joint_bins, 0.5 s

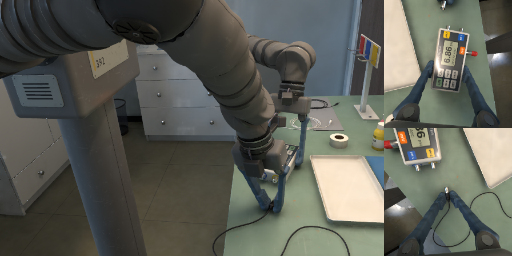R joints 105 25 -136 113 -120 48 -172, 480 -104 18, 18 12 -97, 95 -29 14, 11. L joints 59 35 -71 95 -128 95 -81, 501 86 24, -10 -33 -94, -95 30 0, 74. Camera 490 -672 489, -26 86 -44, 96 25 -9

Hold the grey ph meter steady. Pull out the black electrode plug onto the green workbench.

128 128 128 128 128 128 128 62 128 128 128 128 128 128 128 189
